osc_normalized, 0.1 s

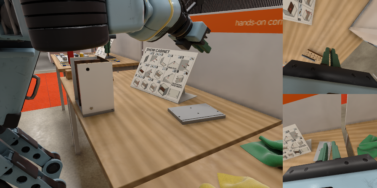R 594 -392 1082, 86 8 -50, 9 -100 0, 14. L 481 275 1016, 1 1 -100, -95 -31 -1, 6. Base. Camera 118 -834 1139, 45 83 -33, 88 -48 1

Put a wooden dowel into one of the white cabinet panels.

[0.000, 0.000, 0.000, 0.000, 0.000, 0.000, 0.75, -0.053, -0.134, 0.052, 0.000, 0.000, 0.048, 1.00, 0.000, 0.000, 0.000]
